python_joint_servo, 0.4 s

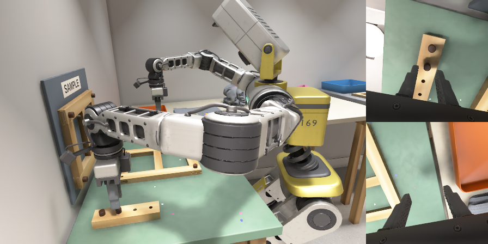R joints 117 26 -108 84 -65 88 -147, 484 -115 132, 0 0 -100, 35 -94 0, 60. L joints 117 68 -116 95 100 -89 46, 438 387 63, 0 0 -100, 36 -93 0, 32. Torso joints 268. Base. Camera 166 802 408, 21 -92 -32, -98 -21 -5
right.servo_j([2.044, 0.454, -1.879, 1.460, -1.141, 1.536, -2.563])
right.gripper.move(0.060)
left.servo_j([2.047, 1.181, -2.017, 1.659, 1.742, -1.556, 0.802])
left.gripper.move(0.032)
torso.move(0.268)
base.move(0.000, 0.000, 0.000)

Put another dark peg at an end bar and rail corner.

left.servo_j([1.991, 1.184, -2.028, 1.670, 1.716, -1.495, 0.810])
